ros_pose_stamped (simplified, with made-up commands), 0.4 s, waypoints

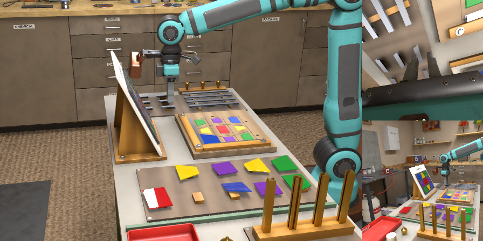R 607 -252 41, 0 1 -100, 37 93 1, 21. Camera 1216 969 571, -43 -80 -41, -89 46 1
pose: {position: {x: 0.6073, y: -0.2523, z: 0.0411}, orientation: {x: -0.189, y: -0.982, z: -0.003, w: 0.001}}
gripper: {position: 0.0205}

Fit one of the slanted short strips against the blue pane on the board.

pose: {position: {x: 0.6082, y: -0.2660, z: 0.0319}, orientation: {x: -0.142, y: -0.990, z: 0.000, w: 0.003}}
